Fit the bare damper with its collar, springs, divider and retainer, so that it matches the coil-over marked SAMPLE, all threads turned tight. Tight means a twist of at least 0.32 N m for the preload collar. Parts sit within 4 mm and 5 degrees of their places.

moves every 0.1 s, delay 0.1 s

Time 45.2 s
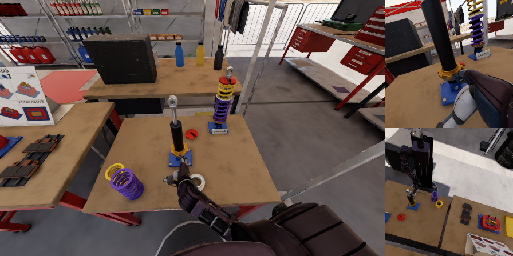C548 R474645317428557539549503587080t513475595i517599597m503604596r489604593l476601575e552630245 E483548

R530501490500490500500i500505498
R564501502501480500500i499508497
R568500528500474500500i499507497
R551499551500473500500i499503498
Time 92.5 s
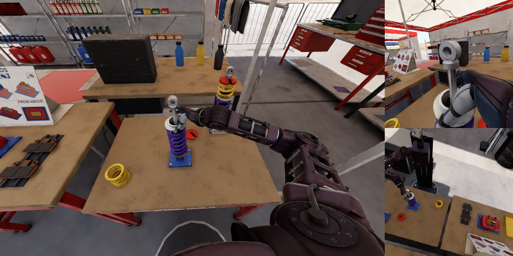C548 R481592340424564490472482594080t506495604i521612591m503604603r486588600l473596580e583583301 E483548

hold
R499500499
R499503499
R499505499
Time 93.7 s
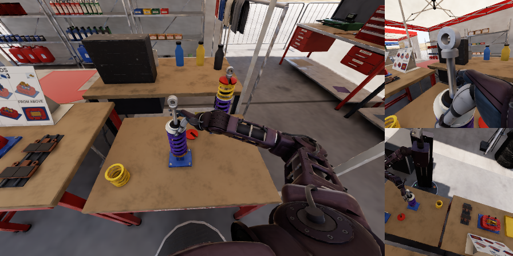C548 R481597340424564490472482594080t506495604i521612591m503604603r486588600l473596580e583585300 E483548

R499505499
R499505499
R499505499
R499503499
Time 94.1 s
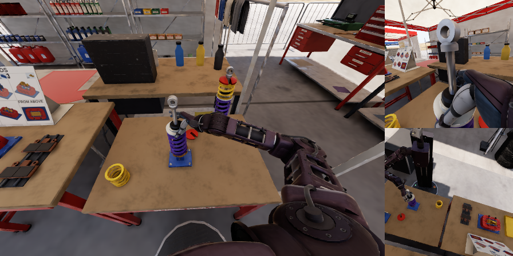C548 R481599340424564490472482594080t506495604i521612591m503604603r486588600l473596580e583587299 E483548

R499502499
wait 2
Rt502507502r501491501
Rt500501500r500498500
Rt499498499i500502499m500502499r500502500l500502499
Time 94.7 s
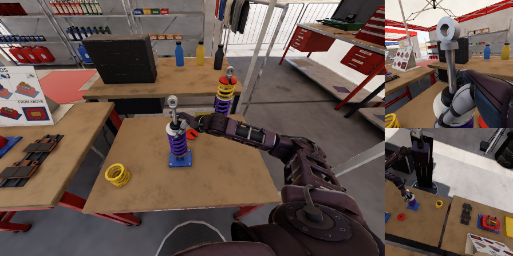C548 R481600340424564490472482594080t508495604i521612591m503604603r486589600l473596580e583587299 E483548

R500500499t498496497i500504496m500504497r500503500l500504497
R505499500t499492496m500507494r500509498l500505494
R511496501t501488495i498498501m500501496r502513494l501503497
R519494502t504489496i498494504m500496499r503509496l503499500
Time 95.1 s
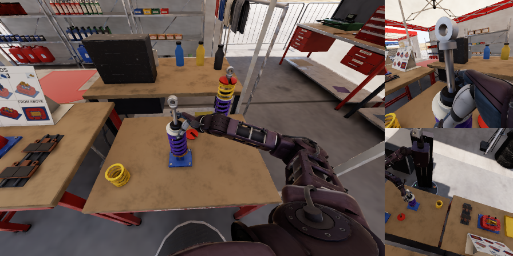C548 R482600340424564490472482594080t507490601i521613589m503609599r486595598l473600576e584587299 E483548

R525492502t504492497i498490506m500493501l503497503
R529491503t504496499i499493504m500495501r502499500
R529490503t502498499i499496501m500497500r501499501
R524492503i500501498m500498500
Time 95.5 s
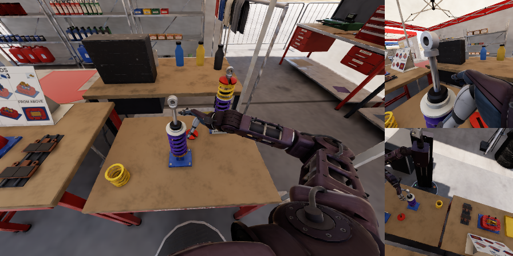C548 R493597342424564490472482594080t512480598i518600599m503602599r489601595l476598578e592580295 E483548

R516494502i500502497
R508497501i500503497
Ri500501498
R499500499i500499500
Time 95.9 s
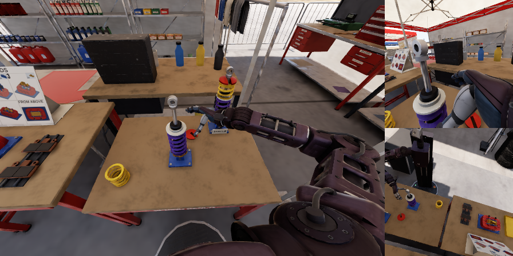C548 R499595343424564490472482594080t512479597i518601597m503601599r489601596l476598578e597573292 E483548

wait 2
R497491499t500507505i500488507m500488507r500487506l501490508
R495480499t500511506
R493465500i500487506m500488505r500487505l501490507e498486508
R491455500t500508503i500493502m500495501r500497502l500494504e496484511
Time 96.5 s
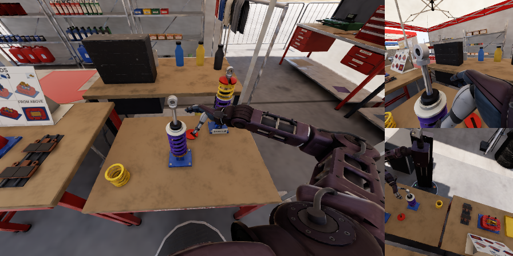C548 R498591342424564490472482594080t512484601i518593603m503592604r489592600l476591584e597572292 E483548

R489447499i500497501m500495500r500496501
R487445498499500500500t500503501i500499500m500497500
R483446497499501501500l500499501
R478447495498502501500t500502500i500499500
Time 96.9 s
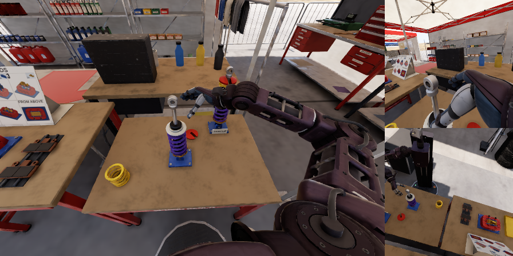C548 R494571342424564490472482594080t512492604i518586605m503585605r489586602l476585587e593566298 E483548

R471452491496503502500
R465458487494505503500
R458469482493507503500
R453481479491508503500e453485527
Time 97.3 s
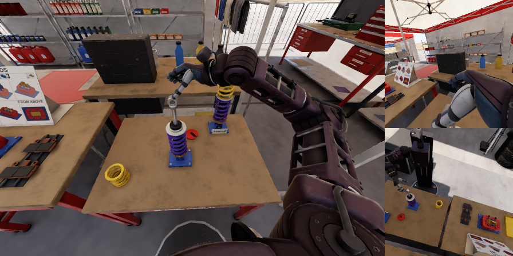C548 R483550339422562490477487596078t512494604i518585605m503585605r489585603l477585588e580561310 E483548

R450494477489509505500
R452505476488510505500
R458515478487510506500
R465522482486510506500
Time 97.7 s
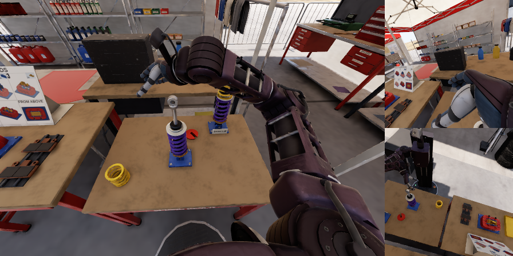C548 R464547330418556491490501599078t512494604i518585605m503585605r489585603l477585588e560557320 E483548

R472528484485511506500
R476532486485511506500
R481535488485510506500e498471502
R484537490484509506500
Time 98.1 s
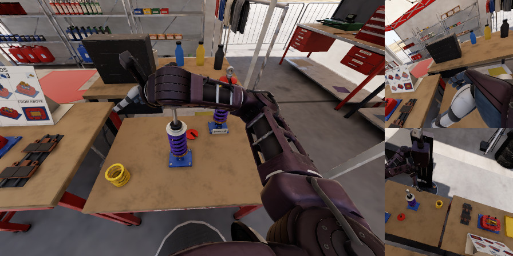C548 R451557324412547494504522598078t512494604i518585605m503585605r489585603l477585588e547561322 E483548

R489538492484509506500e492508500
R489540492484508506500e489529499
R490542493484508506500e491534497
R491542493484508506500
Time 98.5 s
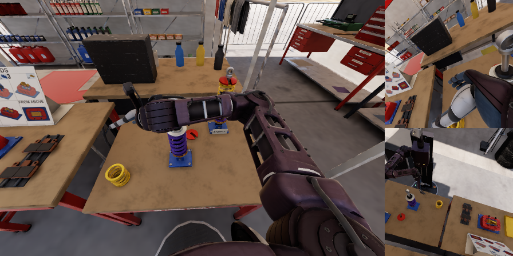C548 R446573320407537495513544589078t512494604i518585605m503585605r489585603l477585588e544562322 E483548

R491542493484507507500e494548489
R492542493484507507500e496558482
R492544493483506507500e496560476
R492543493483506507500e498555473
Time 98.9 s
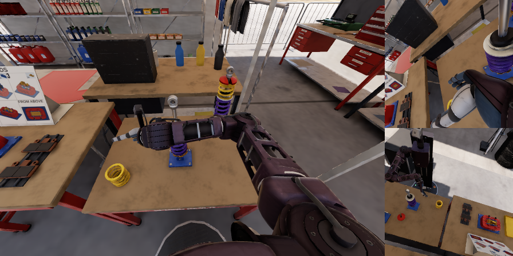C548 R442591318404527497517565574078t512494604i518585605m503585605r489585603l477585588e541581318 E483548

R491544493483506507500e498551469
R491543493484506507500e499548465
R491543493484505508500e499546461
R492543493484505508500e498542458
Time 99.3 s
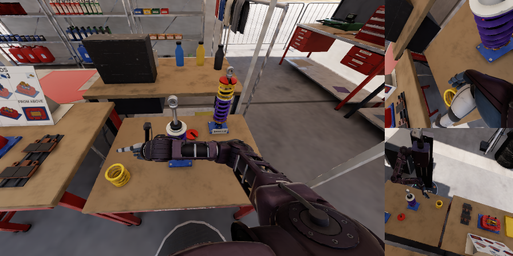C548 R439609316402517500515583554078t512494604i518585605m503585605r489585603l477585588e541603305 E483548

R492544494483504508500e497537457
R492544494483503508500e495531458
R492544493483503508500e494525462
R492543493484503508500
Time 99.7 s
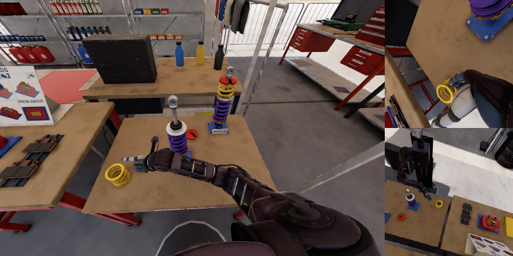C548 R435627313400506503506595531078t512494604i518585605m503585605r489585603l477585588e539618288 E483548

R492543494484503507500
R492539495485502507500
R494531496488501506500
R496522496492500504500
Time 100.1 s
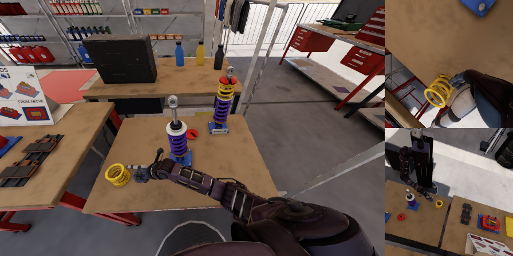C548 R432644311400496506496600509078t512494604i518585605m503585605r489585603l477585588e537624279 E483548

R498511498496500502500
hold
hold
hold
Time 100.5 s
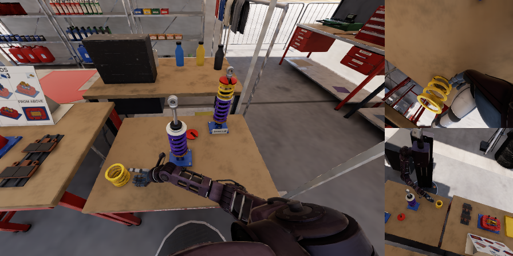C548 R431650310401492507492600501078t512494604i518585605m503585605r489585603l477585588e537624278 E483548

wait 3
R494499499500502500500
R488498499500504500500
R484498500e485500498
R483498501500502499500e484498502
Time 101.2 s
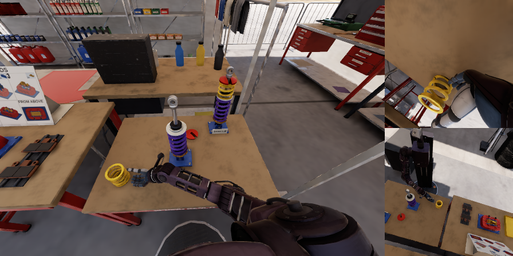C548 R429649310401492509492600501078t512494604i518585605m503585605r489585603l477585588e534624277 E483548

R483499501
R485500501
R486500500
R488500501
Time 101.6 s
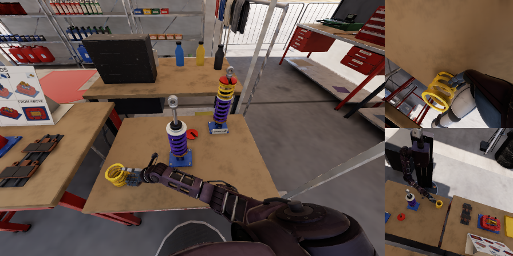C548 R422649311401493511493600501078t512494604i518585605m503585605r489585603l477585588e528623277 E483548

R492500500
hold
hold
hold
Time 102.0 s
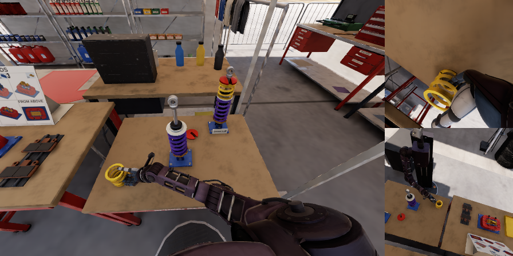C548 R419649311401493511493600501078t512494604i518585605m503585605r489585603l477585588e524623278 E483548

hold
hold
R500500500
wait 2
R500500500t503514501i500492501
Rt504527501i500484502
R500500500t504535500i500484501
Rt505538493i500502500m500501500
Rt505538485i500497499m500496500
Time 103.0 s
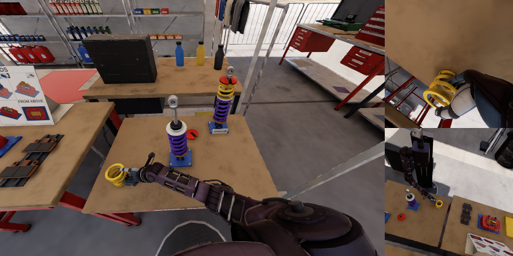C548 R419649311401493511493600501051t516517606i518579606m503583605r489585603l477585588e524623278 E483548

Rt505533482i500487500m500484500
Rt505534475i500482501m500483500
Rt504533473
hold
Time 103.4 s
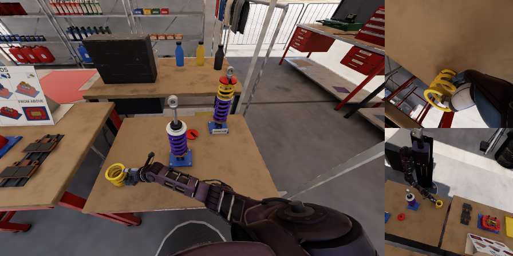C548 R419648312401493511493600502035t518535602i518582605m503584605r489586602l477585588e524623278 E483548

Ri499481502
hold
hold
R500493499
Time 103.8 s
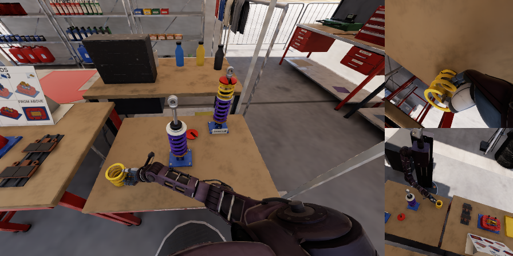C548 R419648312401493511493600502035t518536601i518583605m503584605r489586602l477585588e524623278 E483548

R501483499
R502467501499499502500
R504454503e506495512
R508446505500498502500t500527478i501475503e508492518
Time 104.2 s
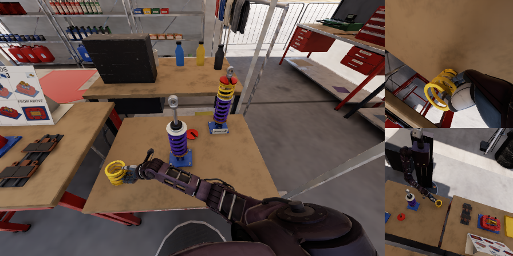C548 R420640312401494510494600501033t522541598i516587604m502586605r489586602l477585588e525623278 E483548

R512444507501497502500e510489521
R514443508501496502500
R515444509501495502500t499526479
R515444509501495502500i502480503
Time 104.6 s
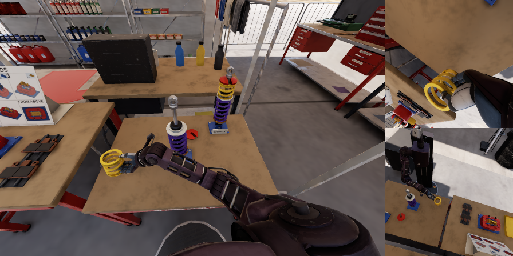C548 R425618315400493506493600501033t522541598i516588604m502586605r489586602l477585588e529619286 E483548

R515443509500496502500e506481527
R515444508500496502500e506477529
R515444509501496502500e511470533
R515443509501496503500e509467532
